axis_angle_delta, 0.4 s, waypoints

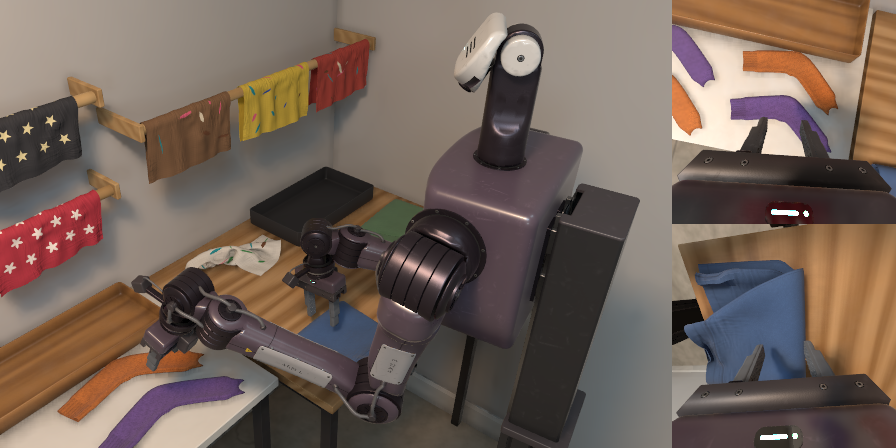R 403 -59 859, -9 1 -100, 99 -12 -9, 56. L 536 297 961, 42 0 -91, 0 -100 0, 46. Base. Camera -166 885 1822, 42 -73 -54, -86 -51 3

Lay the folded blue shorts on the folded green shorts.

right position: 1.2 0.1 -1.5; rotation: 0.12 0.99 0.00 5.6
left position: 0.0 0.0 0.0
base: 0.0 0.0 0.0
